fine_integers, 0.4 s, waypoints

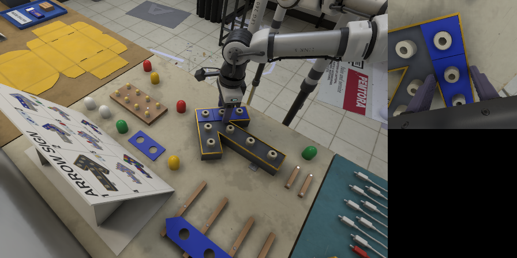R 562 5 53, 0 0 -100, -69 -72 0, 58. Base. Camera 977 205 548, -48 -36 -80, -64 77 4
56178,529,5310,29147,-11673,75,5812,0,0,0

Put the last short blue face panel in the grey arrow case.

60961,-1870,8113,28208,-13939,-14,5812,-2,1,0
